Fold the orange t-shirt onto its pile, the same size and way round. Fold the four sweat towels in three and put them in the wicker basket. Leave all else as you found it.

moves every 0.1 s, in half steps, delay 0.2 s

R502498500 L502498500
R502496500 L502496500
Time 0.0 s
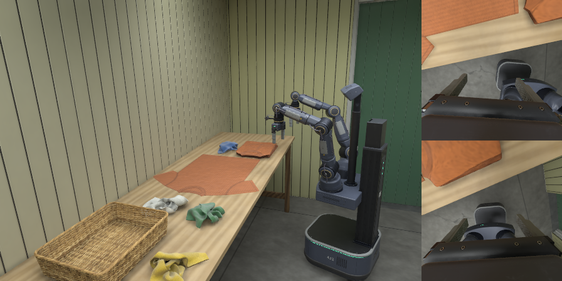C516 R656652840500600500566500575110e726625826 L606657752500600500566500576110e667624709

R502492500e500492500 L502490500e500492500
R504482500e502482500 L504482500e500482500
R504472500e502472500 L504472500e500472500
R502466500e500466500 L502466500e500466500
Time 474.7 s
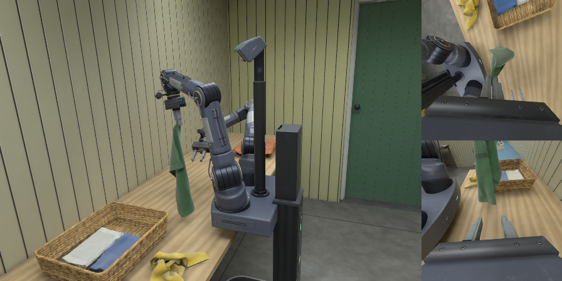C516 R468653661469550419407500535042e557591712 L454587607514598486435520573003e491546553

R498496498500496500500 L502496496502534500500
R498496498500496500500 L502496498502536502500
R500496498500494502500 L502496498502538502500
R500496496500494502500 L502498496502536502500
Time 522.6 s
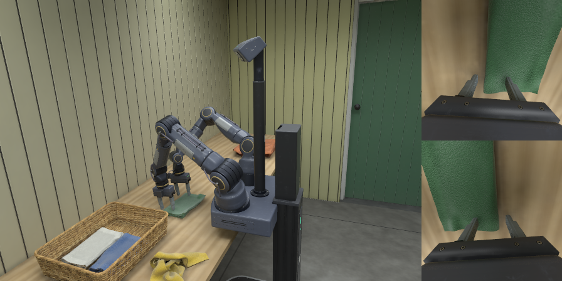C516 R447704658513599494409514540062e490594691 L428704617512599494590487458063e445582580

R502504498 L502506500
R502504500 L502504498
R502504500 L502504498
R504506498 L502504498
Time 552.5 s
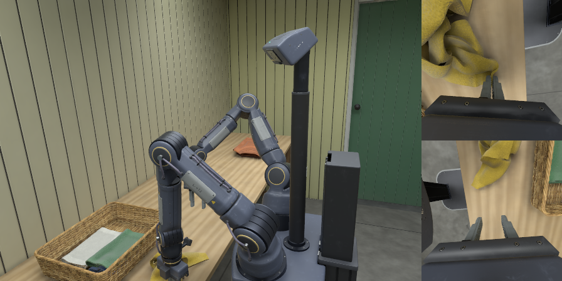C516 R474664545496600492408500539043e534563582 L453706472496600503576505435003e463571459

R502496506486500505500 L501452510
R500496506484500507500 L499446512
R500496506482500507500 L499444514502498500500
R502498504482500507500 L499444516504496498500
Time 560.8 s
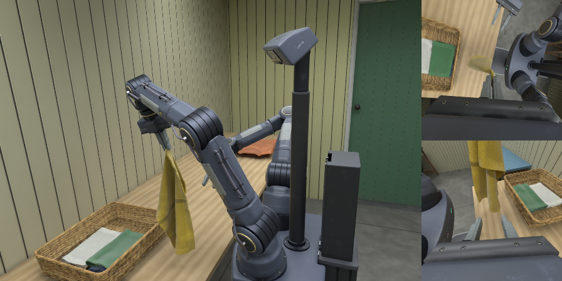C516 R486643552452553430418500557043e586583603 L454585504528595514593476473003e487552439

hold
hold
hold
hold
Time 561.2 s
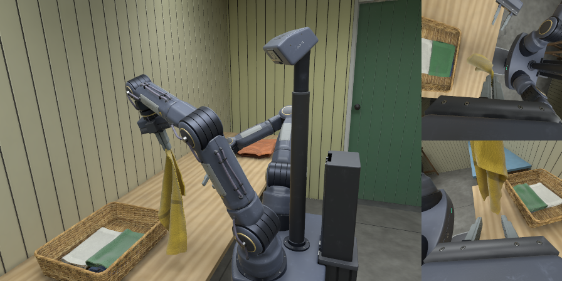C516 R486643552452553430418500557043e586583603 L454585504528595514593476473003e487552439

hold
hold
hold
hold
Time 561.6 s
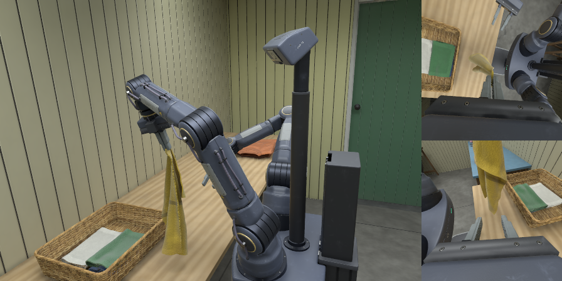C516 R486643552452553430418500557043e586583603 L454585504528595514593476473003e487552439

hold
hold
hold
hold
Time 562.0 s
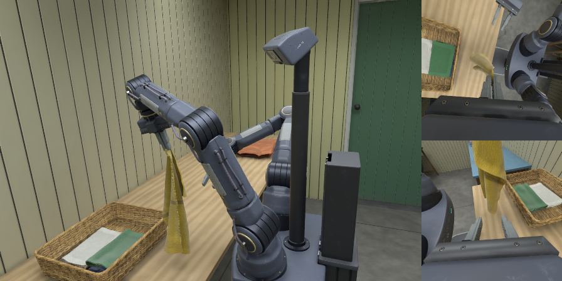C516 R486643552452553430418500557043e586583603 L454585504528595514593476473003e487552439

hold
hold
hold
hold
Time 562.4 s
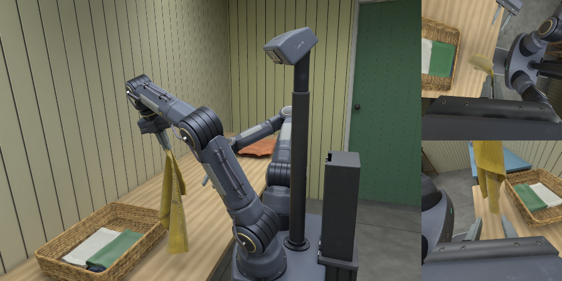C516 R486643552452553430418500557043e586583603 L454585504528595514593476473003e487552439

hold
hold
hold
hold
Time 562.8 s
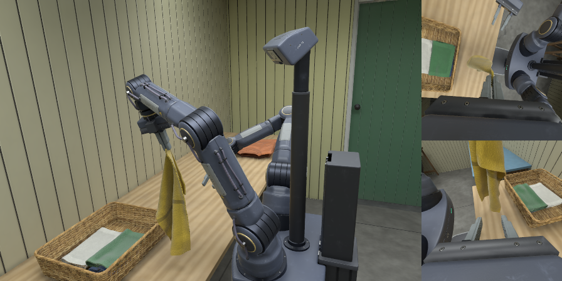C516 R486643552452553430418500557043e586583603 L454585504528595514593476473003e487552439

B501497500
B502488500
B505475501
B507463501
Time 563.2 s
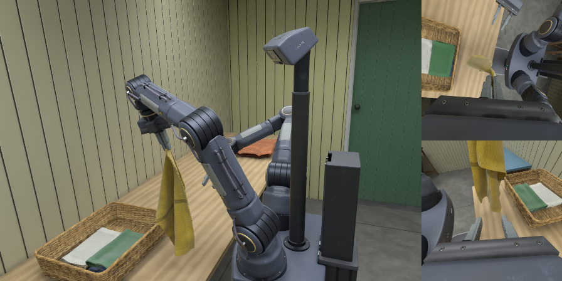C516 R486643552452553430418500557043e586583603 L454585505528595515593476473003e487552440

B509453501
B510444501
B511438501
B511434501
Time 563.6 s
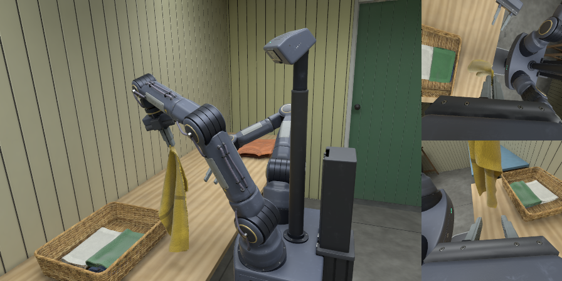C516 R489643566452553430418500557043e589583617 L457585518528595515593476474003e490552453

B512433501
B512434502
B511440501
B509447501
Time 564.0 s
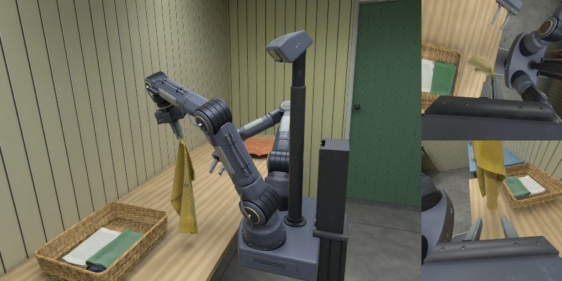C516 R495643592452553430417500556043e595583643 L463585544528595515594476474003e497552480

B508455501
B506466501
B504477500
B502489500
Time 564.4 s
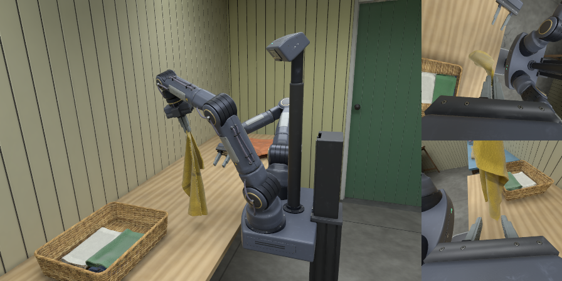C516 R500644615453553430417500556043e599583666 L468585567528595514594476474003e502552502

B507494500
B518492500
B532486500
B544479500
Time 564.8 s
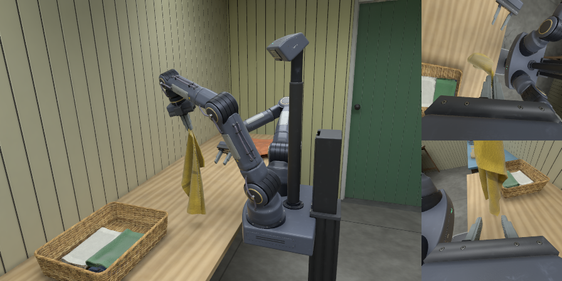C516 R501643621453553430417500556043e600583673 L469584573528595515594477474003e503552508

B552475499
B556473499
B556474500
B550477500
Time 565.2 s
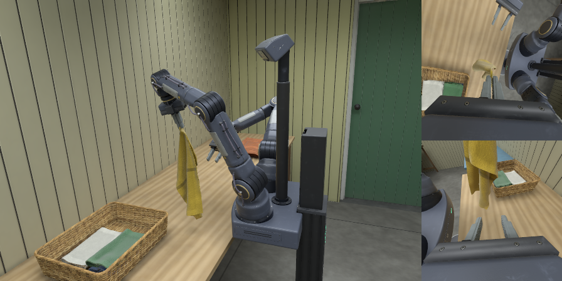C516 R488643634452553430417500556043e588583686 L457585586528595515594477474003e490552522

B541481500
B530486500
B516493500
hold
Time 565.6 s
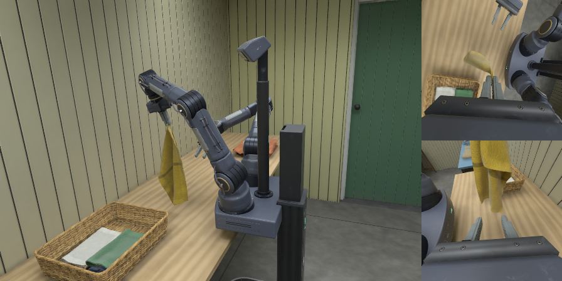C516 R472644652453553430417500556043e573583703 L441585604528595514594476474003e475551539

hold
hold
hold
hold
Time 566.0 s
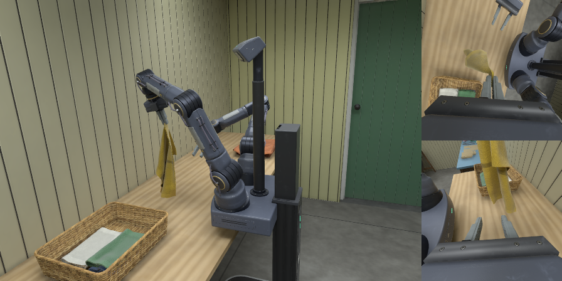C516 R470643654452553430417500556043e570583706 L438584606528595515594477474003e472551542

hold
hold
hold
hold
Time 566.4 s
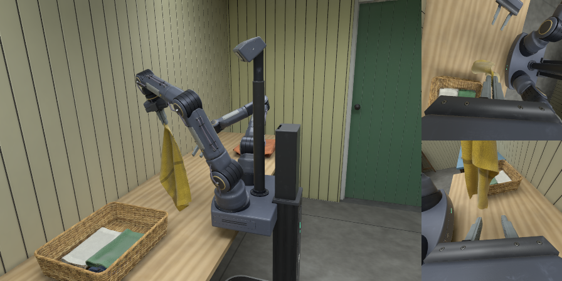C516 R469643655452553430417500556043e569583706 L438585607528595515594476474003e472552542

hold
hold
hold
R500498498 L502498498500496500500
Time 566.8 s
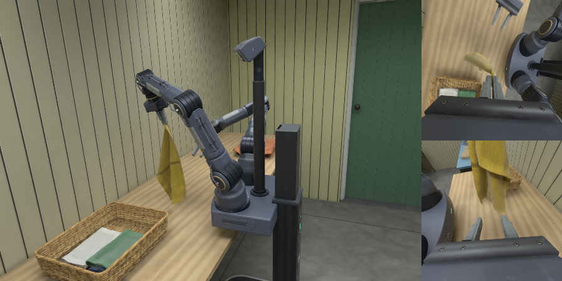C516 R469643655452553430417500556043e569583706 L438585607528595515594476474003e472552542

L502498498500492500500
R498498500 L502500498500488500500
R496500500500498500500 L504500498500484500500
R496500500 L504498498500478500500
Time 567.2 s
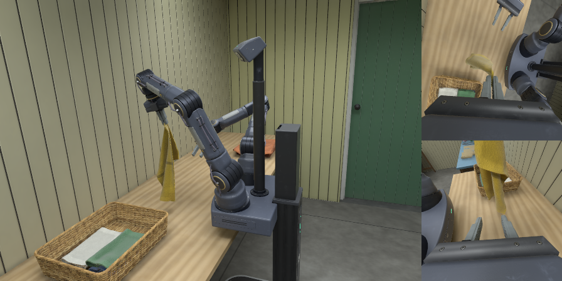C516 R469643655452553430417500556043e569583706 L438585607527595515594476477003e472551542

R496498500500498500500 L504498498500476500500
R494498500500498502500 L506498498500472500500
R494498500 L506498500502468500500
R494498500500496500500 L504498498502468500500
